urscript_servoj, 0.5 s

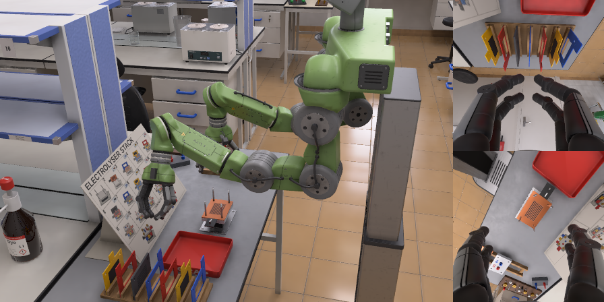R joints -19 -27 94 49 67 -157 51, 445 -74 235, 0 0 -100, 82 57 0, 126, tips 18 -74 147, 18 74 147, -18 74 147, -18 -74 146. L joints -5 -5 76 43 26 -149 52, 530 291 256, 0 53 -85, -100 -1 0, 15, tips 18 16 147, 18 -15 147, -18 -15 147, -18 15 147. Torso joints 830. Base. Camera -21 1324 1076, 26 -84 -48, -96 -28 -4
servoj([-0.3290, -0.4776, 1.6455, 0.8628, 1.1754, -2.7345, 0.8984]) # right
rq_move(0) # right
set_thumb([0.018, -0.074, 0.147]) # right
set_index([0.018, 0.074, 0.147]) # right
set_middle([-0.018, 0.074, 0.147]) # right
set_ring([-0.018, -0.074, 0.146]) # right
servoj([-0.0859, -0.0818, 1.3300, 0.7421, 0.4535, -2.5937, 0.9112]) # left
rq_move(224) # left
set_thumb([0.018, 0.016, 0.147]) # left
set_index([0.018, -0.015, 0.147]) # left
set_middle([-0.018, -0.015, 0.147]) # left
set_ring([-0.018, 0.015, 0.147]) # left
set_torso([0.830])
set_base([0.000, 0.000, 0.0000])

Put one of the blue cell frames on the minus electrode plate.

servoj([-0.3292, -0.4761, 1.6459, 0.8606, 1.1758, -2.7343, 0.8986]) # right
servoj([-0.0846, -0.0998, 1.2529, 0.7821, 0.3859, -2.4927, 0.8636]) # left
set_index([0.018, -0.016, 0.147]) # left
set_middle([-0.018, -0.016, 0.147]) # left
set_ring([-0.018, 0.016, 0.147]) # left
set_base([0.000, 0.000, 0.0002])
